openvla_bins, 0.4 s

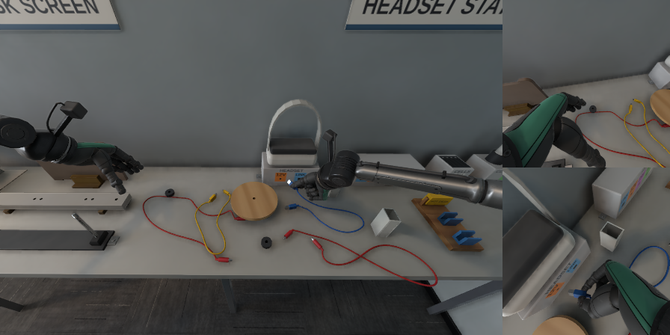R 150 62 622, -68 26 69, 73 23 64, 2, tips 15 34 124, 16 57 125, 7 45 63, -10 42 56, -22 41 51. L -319 26 495, 49 73 48, 18 45 -87, 96, tips 15 12 123, 21 -106 124, 4 -106 125, -13 -107 122, -28 -104 102. Base. Head 0 35. Camera 522, 0 -75 -66

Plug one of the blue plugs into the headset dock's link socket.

133 127 125 106 120 181 0 128 128 128 128 128 128 128 128 128 128 128 128 128 128 128 128 128 128 128 128 128 255 128 128 128 128 128 128 128 128 128 128 128 128 128 128 128 128 128 128 128 128
